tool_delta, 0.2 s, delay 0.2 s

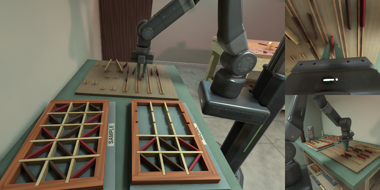R 21 334 735, 0 100 0, 99 0 -16, 16. Camera 368, 4 53 85, 100 -8 0

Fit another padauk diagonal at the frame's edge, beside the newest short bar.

R500500501500500500484
